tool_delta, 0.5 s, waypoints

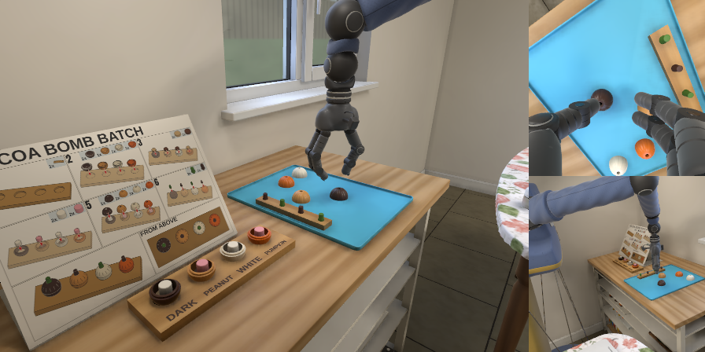R 181 313 823, 0 100 1, -97 1 -25, 47, tips 0 -36 177, 15 34 178, -15 34 178. Base. Camera 415, -1 37 93, 100 1 0

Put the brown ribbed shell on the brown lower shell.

R478465521500500498501t500500500i500500500m500500500 B500500500
